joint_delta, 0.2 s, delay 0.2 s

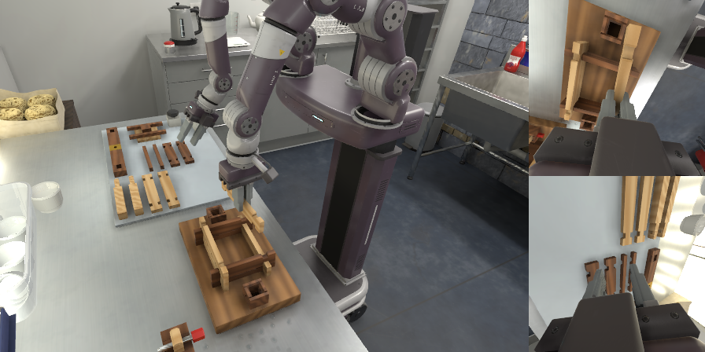R joints 9 28 43 114 -1 -38 -104, 427 -245 120, 54 -7 -84, 84 12 53, 42. L joints -3 28 32 96 1 24 -86, 434 166 154, 0 -1 -100, -100 -4 0, 11. Torso joints 797. Base. Camera 714 712 673, -43 -69 -58, -86 50 4

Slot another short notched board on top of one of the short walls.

R616544429379464844492500 L553522488525489464396489 T502 B500500500
